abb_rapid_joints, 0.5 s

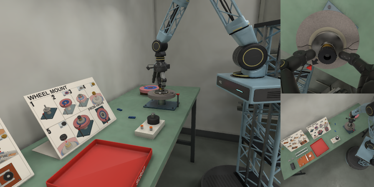R joints 15 24 -18 125 13 34 40, 503 -258 146, -1 1 -100, 14 -99 -1, 56, tips 0 -41 164, 30 124 157, 0 39 166, -30 124 157. Torso joints 555. Camera 636 943 439, 2 -96 -27, -100 0 -6
MoveAbsJ [15.1,23.5,-17.6,125.1,13.0,33.6,39.7], vmax, fine, tool0;
g_MoveTo 56.1;
Set_thumb [0.0,-40.6,163.6];
Set_index [30.3,124.3,156.9];
Set_middle [0.0,38.8,166.1];
Set_ring [-30.3,124.4,156.8];
Set_torso [555.2];

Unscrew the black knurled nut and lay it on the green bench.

MoveAbsJ [2.6,25.7,-32.3,125.3,23.6,35.3,87.0], vmax, fine, tool0;
g_MoveTo 56.2;
Set_index [30.3,124.4,156.8];
Set_middle [0.0,39.5,166.3];
